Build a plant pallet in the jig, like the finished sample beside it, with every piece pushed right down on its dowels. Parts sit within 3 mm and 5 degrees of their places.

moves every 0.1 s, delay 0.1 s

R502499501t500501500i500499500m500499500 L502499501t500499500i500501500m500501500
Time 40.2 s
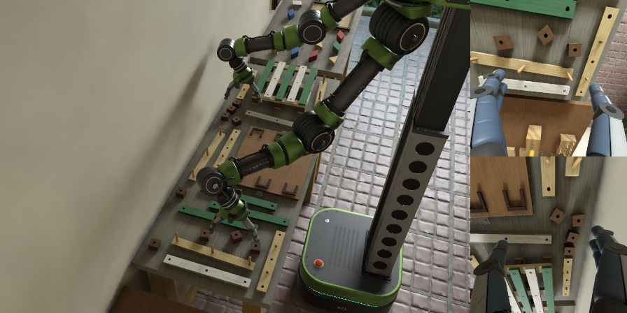C544 R507810654500600500404500528126t500425646i512574647m488574647e571725653 L498811476500600500596500472126t500575645i512426647m488426647e559737517

R498499505501501506500t500509500i500491500m500491500 L498499499499496504500t500491500i500509500m500509500
R492500512502502516500t500512500i500488500m500488500 L492499498498490511500t500488500i500512500m500512500
R499500523503502523500t500511499i500489499m500489499 L489499498497484516500t500489500i500511500m500511500
R514500533504502525500t500510499i500490499m500490499 L491498500498479517500t500489500i500511500m500511500
R531498541505501523500t500506501i500496501m500496501 L495498502499475517500t500489500i500511500m500511500
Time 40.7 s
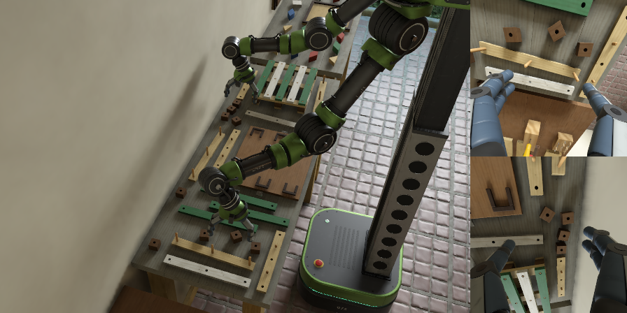C544 R504811658484599502406484529105t500438646i512560647m488560647e579733653 L495811476489599497598510483107t500562646i512439647m488439647e561739517

R546498546506500520500t500502500i500498500m500498500 L498498504501471516500t500489500i500511500m500511500
R556498550507499516500t500509501i500493501m500493501 L501499506503467516500t500489500i500511500m500511500
R564499550508498511500t500521500i500483500m500483500 L505499509505464515500t500489500i500511500m500511500
R567499550509497507500t500502500i500499500m500499500 L509499511506462514500t500489500i500511500m500511500
R569499547509496503500t500493499i500505499m500505499 L515500515508461511500t500489500i500511500m500511500
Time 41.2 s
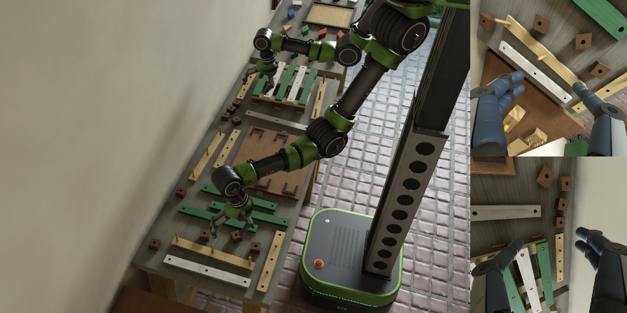C544 R523810677461592510412460526076t500455646i512547647m488547647e611751655 L494810477470595490591531526073t500545646i512456647m488456647e569744519

R570499546509495500500 L520500517509460509500t500489500i500512500m500512500
R572500544509495497500 L527502522511460506500t500497499i500502499m500502499
R573500542508496495500 L534504525512460503500t500486497i500511498m500511498
R574500539507496493500t500499500 L542508529513461498500t500495500i500505500m500505500
R575500537507497492500 L549512532514462494500t500488498i500510499m500510499
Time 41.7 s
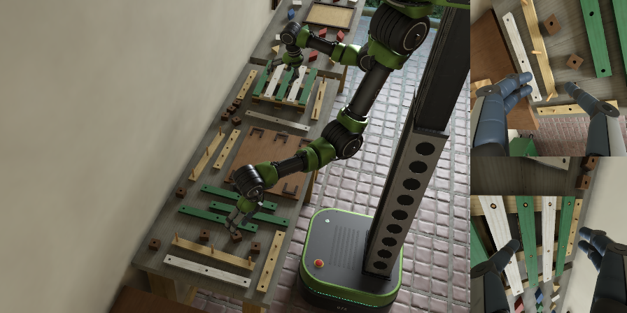C544 R551810696461590518411458515094t500444645i512555646m488555646e633756651 L503811485468593485560532573044t500530644i512469646m488469646e583751524

R576500534506497490500 L550516533513467491500t500502501i500500501m500500501
R577501531504498489500 L547518529511472489500
R578500527502498488500 L533514520508482491500
R579500524500499487500 Li500499500m500499500
R580500520499501487500 L507503504
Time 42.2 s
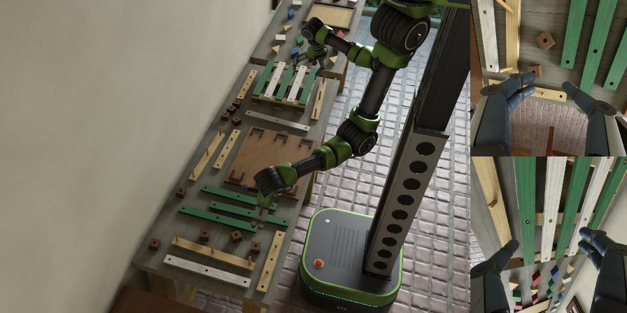C544 R582810709472594521405469509094t500444646i512555646m488555646e646757643 L521818497485598490528514595042t500530645i512471647m488471647e597755532

R581501517497502487500
R582501512495503487500
R583502508493505487500 L501499500500500500500
R582505503490507488500
R581510499488509489500
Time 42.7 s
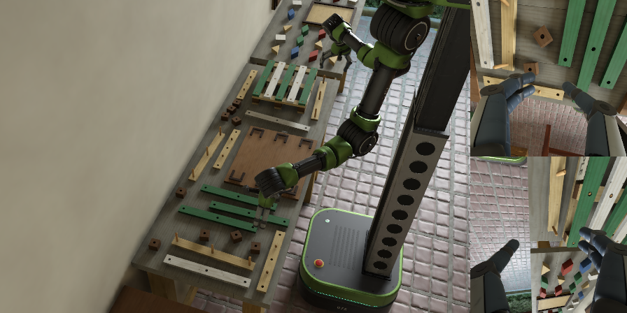C544 R615810714489598516402487513094t500444646i512555646m488555646e649756635 L522818497486599491526513596042t500530645i512471647m488471647e597755532

R570518494487509492500
R556525492487509494500
R535522493491506496500
R518514496
hold
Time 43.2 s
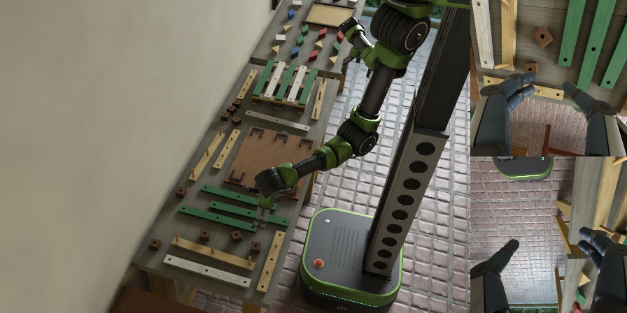C544 R639817712499600501403499525094t500444646i512555646m488555646e646756633 L522818497486599491526513596042t500530645i512471647m488471647e597755532

hold
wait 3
R501500501
R502500501 L502499500
R502500501
hold
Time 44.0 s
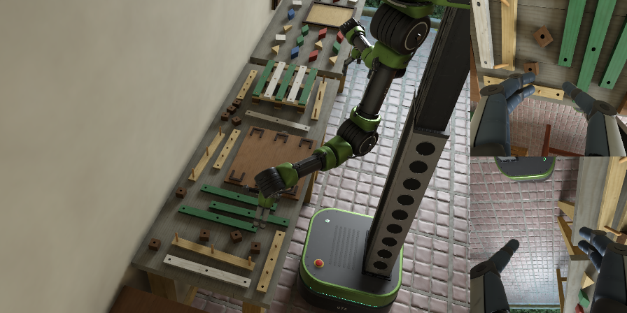C544 R640818712500600500403500525094t500444646i512555646m488555646e645756633 L521818497486599491526513596042t500530645i512471647m488471647e597755532

hold
hold
B505505500
B515515500
B526527499
B535537499
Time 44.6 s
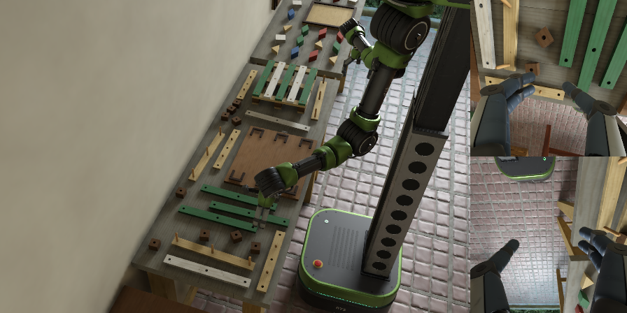C544 R639819711499600500403499525094t500444646i512555646m488555646e642756632 L520817496485598490526513596042t500530645i512471647m488471647e595755531

B540542499
B542544500
B540541500
B534535499
B524525499
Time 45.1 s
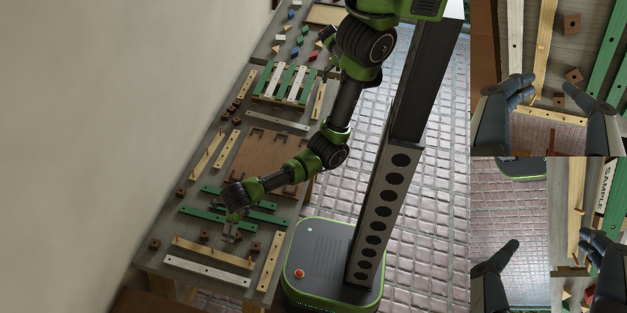C544 R612818695500600500403500526094t500444646i512555646m488555646e618756618 L493819481486599491527513596042t500530645i512471647m488471647e570755517

B513514500
hold
hold
hold
hold
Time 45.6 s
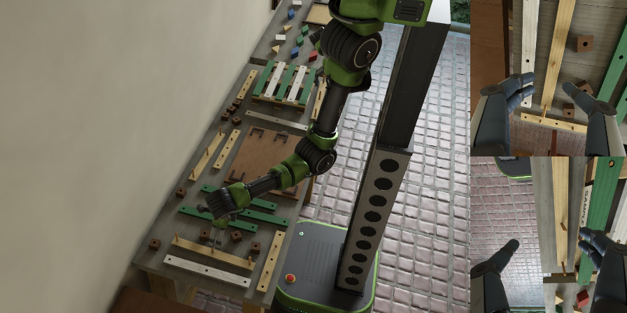C544 R605818691500600500403500526094t500444646i512555646m488555646e610756613 L486818477486599491527513596042t500530645i512471647m488471647e562756512

hold
hold
hold
hold
hold
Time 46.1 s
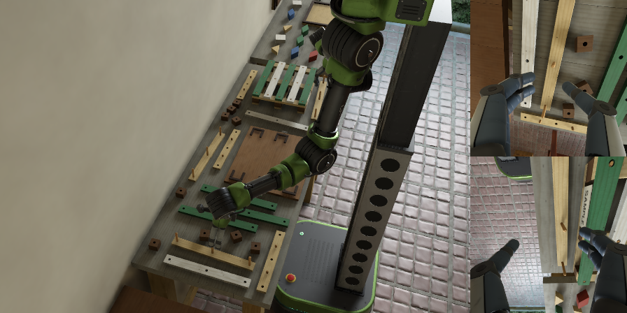C544 R604818691500600500403500526094t500444646i512555646m488555646e610756613 L486818477486599491527513596042t500530645i512471647m488471647e562755512

hold
hold
hold
L500502500
L500511499502502496500
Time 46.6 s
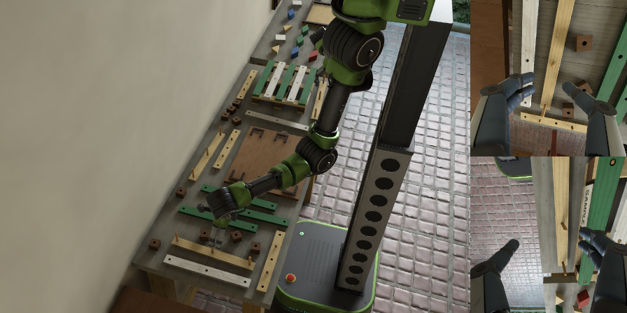C544 R605818691500600500403500526094t500444646i512555646m488555646e610756613 L486818477486599491527513595042t500530645i512471647m488471647e562755512

L499522499505505492500
L498533499507507489500
L498540499508507488500
L499542499505505491500
L500541500
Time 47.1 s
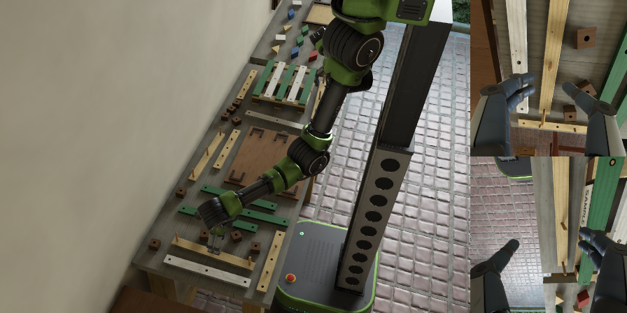C544 R605818691500600500403500526094t500444646i512555646m488555646e610756613 L485827477495600497533504594042t500530645i512471647m488471647e553753507

L501534500501501498500
L502526501t500496500i500504500m500504500
L502515500t500488500i500512500m500512500
L501508500t500494500i500505500m500505500
Lt500491497i500507498m500507498
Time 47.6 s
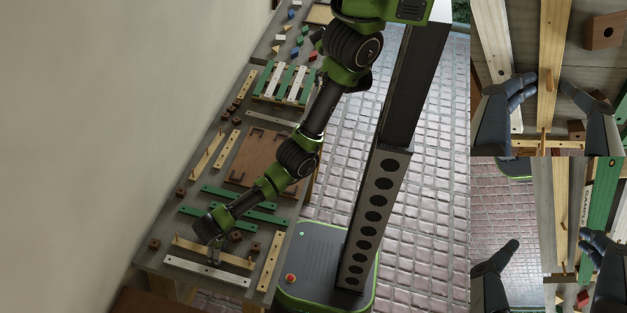C544 R605818691500600500403500526094t500444646i512555646m488555646e610756613 L485841477500600500536500593034t500526645i512475647m488475647e546750502

Lt500480491i500516494m500516494
Lt500469484i500525490m500525490
Lt500470485i500526490m500526490
hold
Li500526490
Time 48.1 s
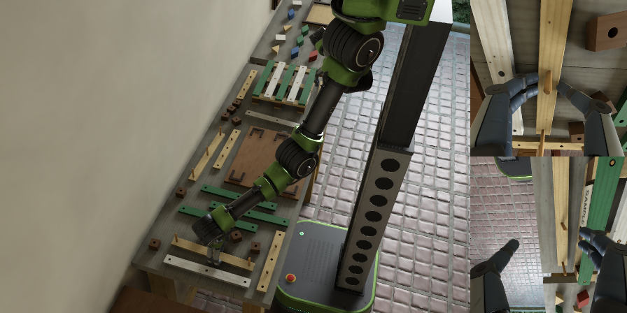C544 R605818691500600500403500526094t500444646i512555646m488555646e610756613 L485841476500600500536500593026t500520643i512478646m488478646e546750502

R499506500 L502492503500502500500
R496517501 L503474505500506501500
R494522501 L504458516497512506500
L505451532492518513500
L515459552490523516500
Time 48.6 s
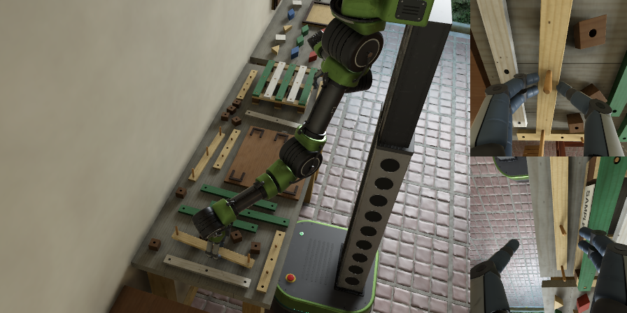C544 R603823691500600500403500526094t500444646i512555646m488555646e610756614 L485833479497600498542503590026t500520643i512478646m488478646e549752505

L526472566491526515500
L537485573494527510500
L543494574497527506500
L546498573499527502500
R500500499 L548499571500526500500
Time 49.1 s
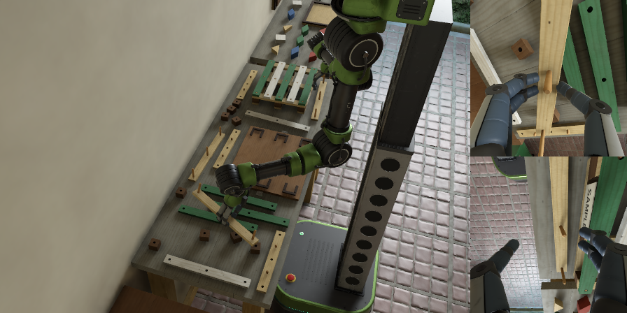C544 R603824692500600500403500526094t500444646i512555646m488555646e610756614 L496824505479597492569520569026t500520643i512478646m488478646e575757521

L550499569501525498500
L553500568501524497500
L555500566501524496500
L557500565502524495500
L559500563501525493500
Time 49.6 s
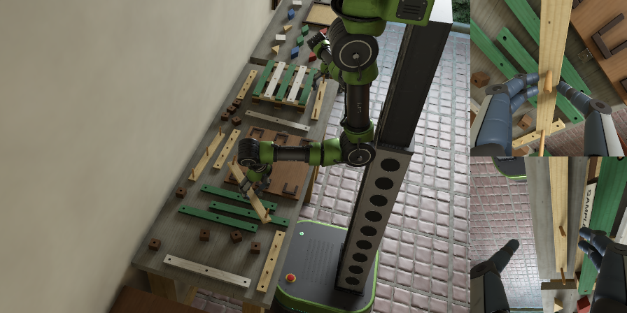C544 R603824692500600500403500526094t500444646i512555646m488555646e610756614 L516824533480598499589518541026t500520643i512478646m488478646e595755520

L560500561501525492500
L562500559500526492500
L563500558499527492500
L564502557497529493500t500472487i500526489m500526489
L564506557496530494500
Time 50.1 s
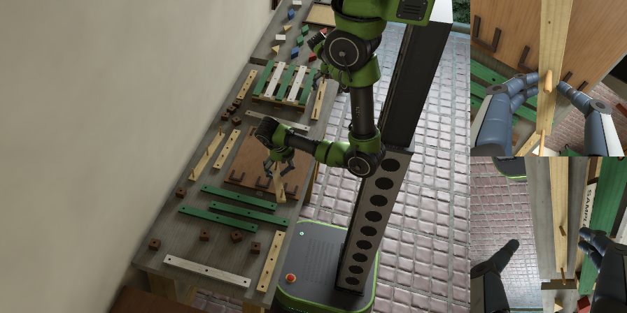C544 R603824692500600500403500526094t500444646i512555646m488555646e610756614 L540824558491599503599509507026t500520643i512478646m488478646e598753506

L558514553497529495500
L547524546498526496500
L532526534500519498500
L518521520500511499500
L507512509501505499500
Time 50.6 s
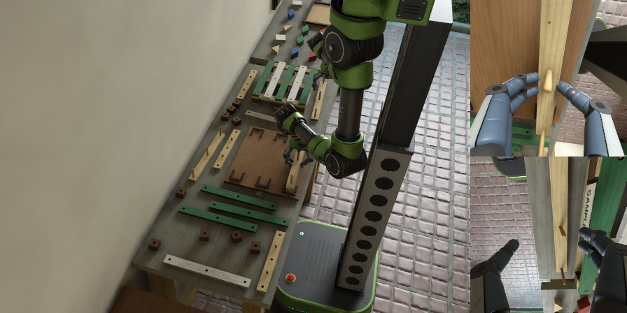C544 R603824692500600500403500526094t500444646i512555646m488555646e610756614 L560831577496600501596504471026t500521643i512478646m488478646e583755505

hold
hold
hold
hold
hold
hold
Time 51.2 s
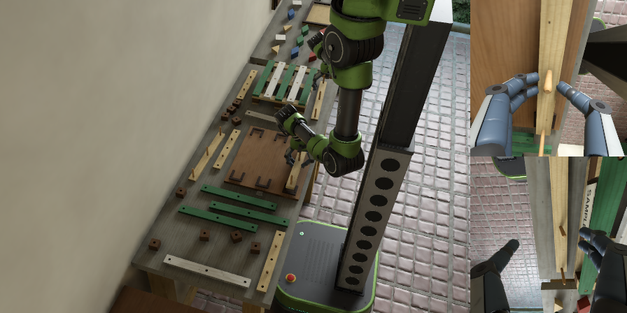C544 R603824692500600500403500526094t500444646i512555646m488555646e610756614 L561834578497600502595504469026t500521643i512478646m488478646e582756507

hold
R500499499 L500500499
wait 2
L500501499
L500503499499500501500
L500505498498499502500
L501506498
L501507499
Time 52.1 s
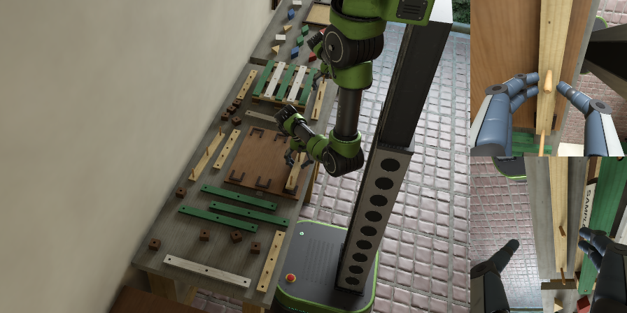C544 R603824692500600500403500526094t500444646i512555646m488555646e610756614 L560835578496600501595504469026t500521643i512478646m488478646e581756508

L501507500
L501505502
L502503503
L501503502501500500500
L501504500502500499500
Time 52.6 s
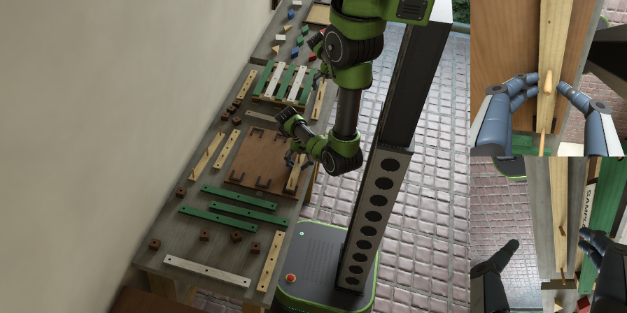C544 R603824692500600500403500526094t500444646i512555646m488555646e610756614 L561837579495600500595505469026t500521643i512478646m488478646e581756508

L500505498
Lt500473488i500527489m500527489
L500504498
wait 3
L500502498
L500499498
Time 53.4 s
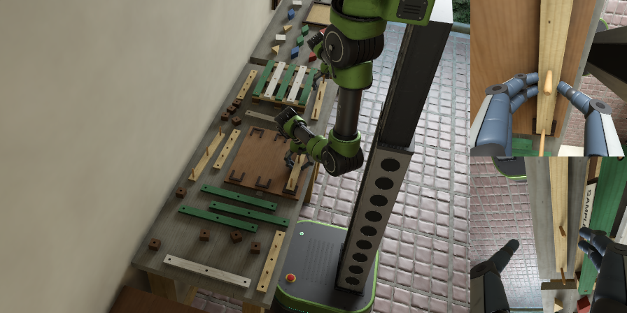C544 R603824692500600500403500526094t500444646i512555646m488555646e610756614 L561838579496600502595505469025t500521643i512478646m488478646e581756508

L500497498
L500495498
L501494498498501501500
L501494498496501502500
L501498498496501502500
L500502499
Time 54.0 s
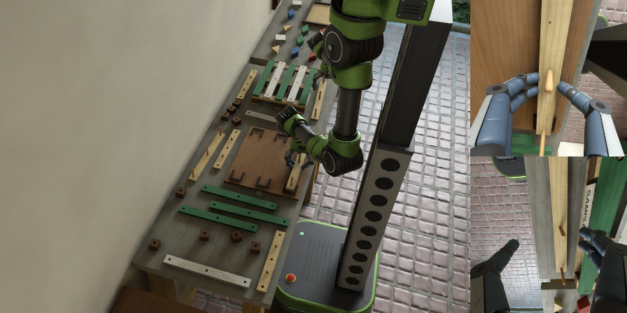C544 R603824692500600500403500526094t500444646i512555646m488555646e610756614 L561836578495600500595505469026t500521644i512479646m488479646e581756508

L501504500
L501503503
L501503503
L501503502502500499500
L501504500
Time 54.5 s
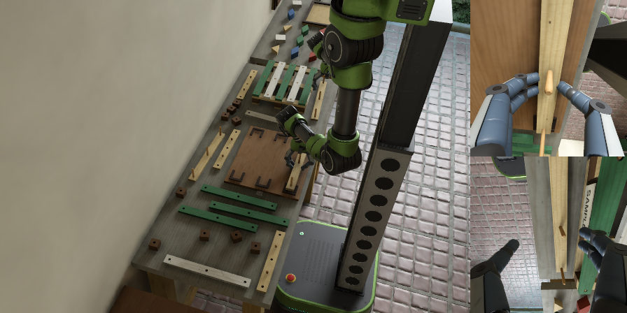C544 R603824692500600500403500526094t500444646i512555646m488555646e610756614 L561837578494600498595505468026t500521644i512479646m488479646e580756509

L500504499
L500504499
hold
hold
R501512500 L500501499t500475489i500524490m500524490
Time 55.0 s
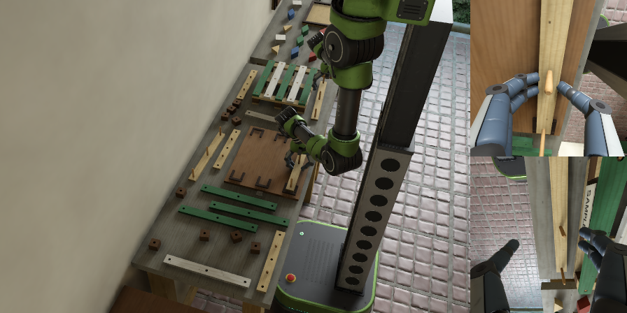C544 R603824692500600500403500526094t500444646i512555646m488555646e610756614 L561838578496600500595504468025t500521644i512479646m488479646e581756509

R502524500 L500500499t500488496i500511496m500511496
R502536500 L501499499t500501500i500500501m500499500
R501539500 L501499499t500502500i500498500m500498500
R501534500 Lt500503500i500498500m500498500
R501526499t500504500i500495500m500495500 Lt500503500i500497499m500497500
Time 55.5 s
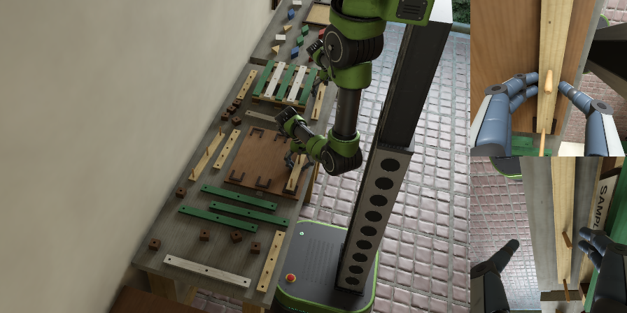C544 R604835692500600500403500526094t500444646i512555646m488555646e609756616 L561838578495600500595504468030t500524644i512476646m488476646e581756509

R501516499t500512500i500487500m500487500
R500509499t500512500 Li500498500
Rt500512500i500488500m500488500 Lt500502501i500498501m500498500
Rt500512500i500488500m500488500 Lt500503501i500498501
Rt500512500i500488500m500488500 Lm500498500
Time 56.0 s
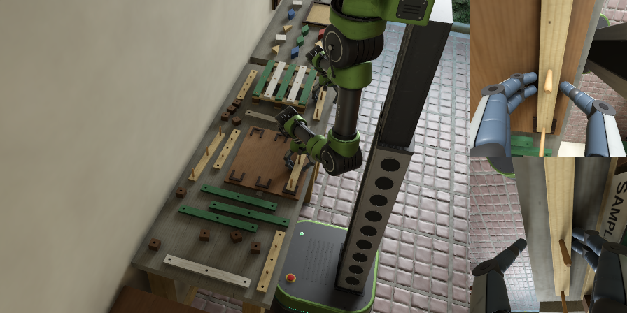C544 R603841692499600500403499526068t500458646i512542646m488542646e609756618 L561838578495600500595505468036t500527644i512473646m488473646e581756509

Rt500510500i500488500m500488500 Lt500503501i500499500
Rt500508498i500493499m500493499
Rt500521494i500486497m500486497 Lt500503501
Rt500533488i500478494m500479494
Rm500481495 Lt500503501
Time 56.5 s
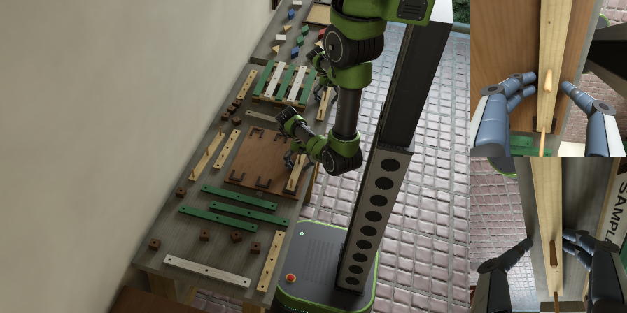C544 R604841692500600500403500526041t500468645i512526645m488526645e609756618 L561837578495600500595504468039t500528645i512472646m488472646e581756509

Rt500524492i500493498m500493498
Rt500499502i500514505m500514505
Rt500498502i500517505m500517505
Rt500499502i500514504m500515504
R498500500500500500500i500508502m500508502
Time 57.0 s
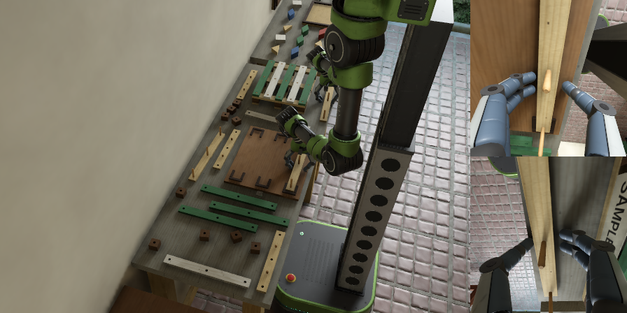C544 R604841692500600500403500526043t500467646i512527646m488527646e609756618 L561837578495600500595504468041t500530646i512472646m488472646e581756509

Rt500504500m500505501
Rt500505500
R500500500t500506499m500504501 L500500500500500500500t500499500
Rt500506499
Rt500506499
Rt500507498m500502500
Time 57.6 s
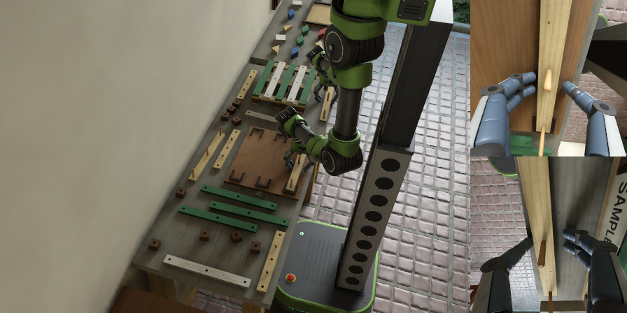C544 R604841692500600500403500526046t500467647i512530647m488531647e609756618 L561837578496600500595504468041t500530646i512472646m488472646e581756509

hold
R499500500t500505498i500505500m500503500
R500499500t500491500i500514500m500509500 Lt500499499
R500498499t500479501i500525499m500519500
R500497499t500473501i500533497m500525499
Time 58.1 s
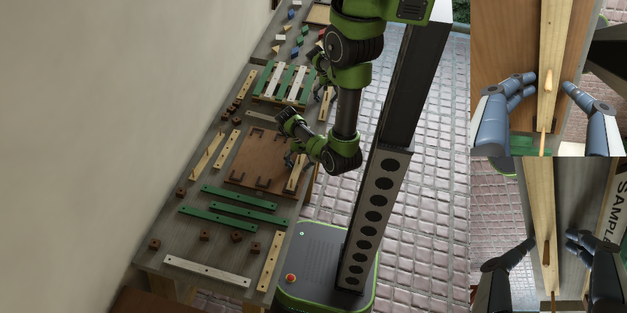C544 R604840692500600500403500526053t500467645i512538647m488537647e609756618 L561837578496600500595504468041t500529645i512472646m488472646e581756509

R501496499i500520498m500516499
R501491499i500504499
R501484499i500495501m500501500
R500474499 Lt500501500
R500466500i500497501
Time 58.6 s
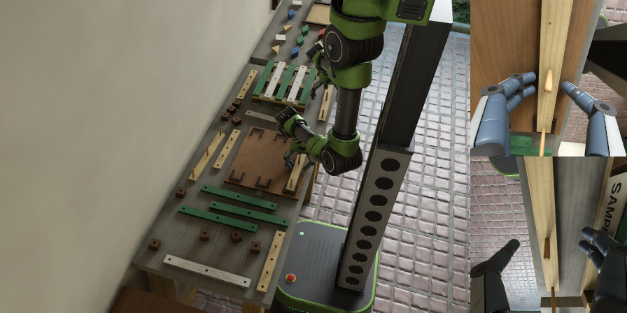C544 R604837692500600500403500526096t500444646i512558646m488556646e609756617 L561837579496600500595504468040t500529645i512472646m488472646e581756509

R500465500
R501468499
R501479499
hold
R500498500
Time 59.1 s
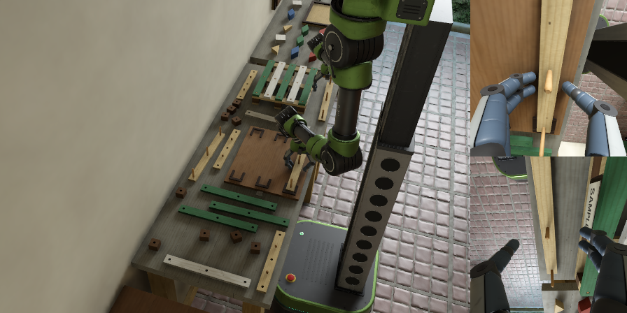C544 R604825692500600500403500526095t500444646i512556647m488556647e610756614 L561837578496600500595504468041t500530645i512472646m488472646e581756509

hold
hold
hold
R501499499i500498500m500498500
Rt500509500i500490500m500490500 L501501499
Rt500511500i500488500m500488500
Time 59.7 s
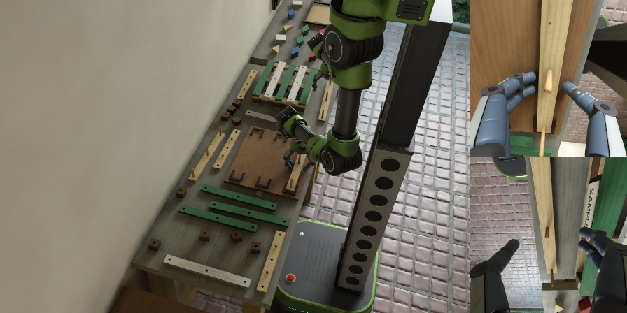C544 R604825692500600500403500526094t500444646i512555647m488555647e610756615 L561837578496600500595504468041t500530645i512472646m488472646e581756509

Rt500510500i500488500m500488500
Rt500511500i500488500m500488500 Lt500500501
Rt500511500i500488500m500488500
Rt500511500i500488500m500488500
Rt500501499i500499500m500499500
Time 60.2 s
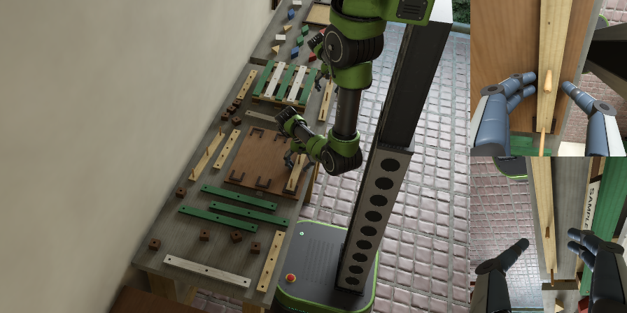C544 R604825692500600500403500526057t500462646i512536647m488536647e610756614 L561837578496600500595504468041t500529645i512472646m488472646e581756509

Rt500510498i500492499m500492499
Rt500504500i500496500m500496500
Rt500505500
Rt500509498i500492499m500492499
Rt500501500i500499500m500500501
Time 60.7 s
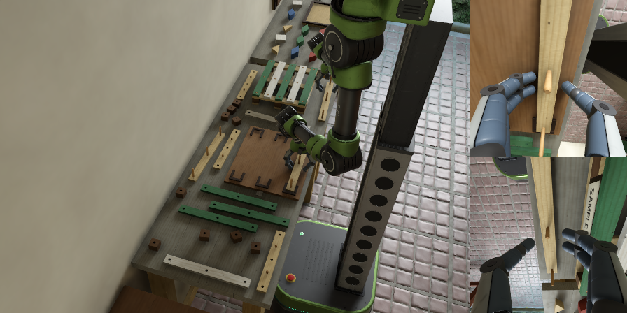C544 R604825692500600500403500526042t500470645i512529647m488529647e610756614 L561837578496600500595504468040t500529645i512472646m488472646e581756509

Ri500501500m500501500
hold
R500502499m500502500
R501512499 Lt500501501
R501524499
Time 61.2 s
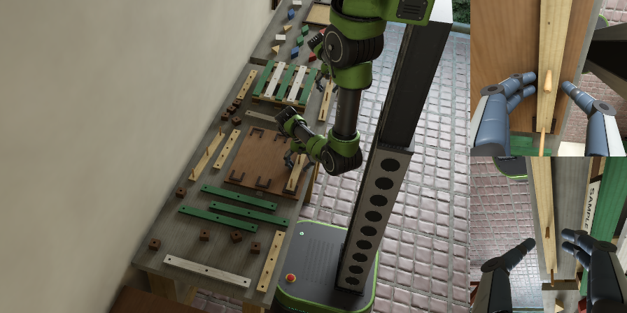C544 R604825692500600500403500526041t500470645i512528646m488529647e610756614 L561837578496600500595504468040t500529645i512472646m488472646e581756509

R502534499
R501538499
R501534498 Lt500502500
R501526498t500504500i500496500m500496500
R500516499t500512500i500489500m500488500
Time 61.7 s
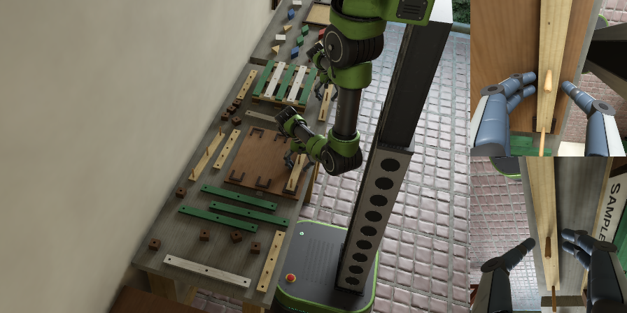C544 R604839692500600500403500526041t500470645i512528646m488529647e609756617 L561837578496600500595504468041t500529646i512472646m488472646e581756509

R500508500t500508498i500494499m500493498
R501504499t500500501i500498500m500497500
Rt500507498i500495499m500495499
Rt500520493i500485496m500485496 L501500500500500501500
Rt500531485i500475491m500476491
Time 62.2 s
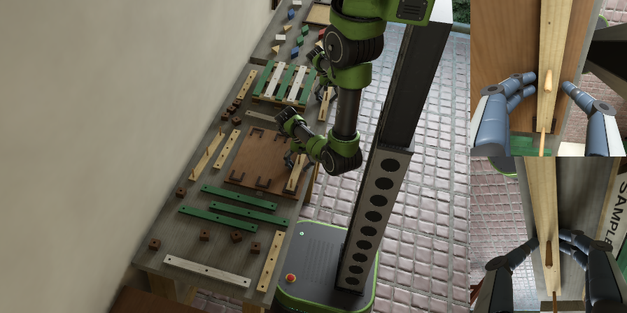C544 R604841692500600500403500526028t500477645i512523646m488523646e609756618 L561837578496600500595504468041t500530646i512472646m488472646e581756509

R501504499500501500500t500532483i500473489m500473489
Rt500530484
Rt500529485i500472489
hold
R501493499 L498491500500497500500t500502500i500499500
R501476499 L494475500500493500500
